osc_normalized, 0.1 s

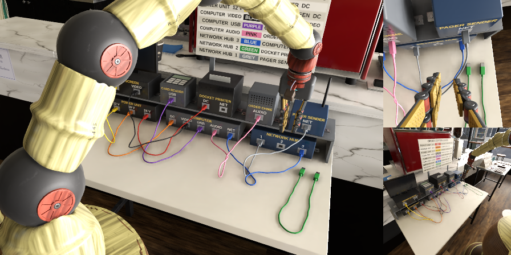R 778 -30 177, 17 7 -98, 31 -95 -1, 23. Base. Camera -83 -434 682, 62 60 -51, 71 -70 3

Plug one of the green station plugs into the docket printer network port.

[0.042, -0.134, -0.017, 0.000, 0.000, 0.000, 0.65, 0.000, 0.000, 0.000]
